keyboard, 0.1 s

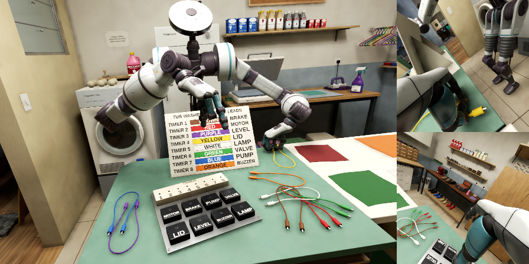R 33 225 672, 20 97 -14, 44 -22 -87, 85, tips 21 -14 152, 22 129 153, 9 55 93. L 371 536 1064, 1 100 0, 100 -1 0, 0, tips 24 -43 134, 27 -69 135, 9 -56 78. Base. Camera 536, -2 35 94, 100 7 0

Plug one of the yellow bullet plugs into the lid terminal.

R> d23 r1 w13 i1 q2 l1
